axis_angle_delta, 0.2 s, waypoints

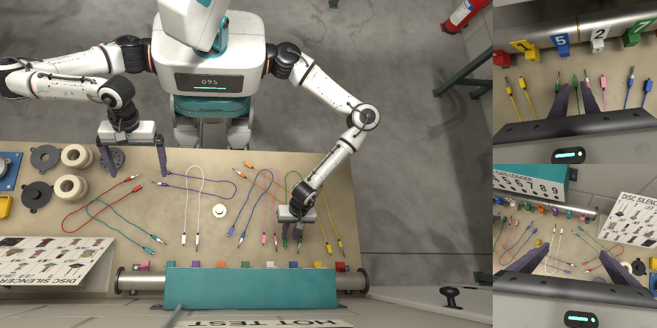R 415 -197 378, 44 1 -90, 2 -100 0, 128. L 572 297 76, 42 -1 -91, -3 -100 -1, 29. Base. Camera 671 28 1214, -32 9 -94, 2 100 9

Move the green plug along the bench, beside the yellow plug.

right position: 0.0 0.0 0.0
left position: 0.2 0.0 -0.5
base: 0.0 0.0 0.0
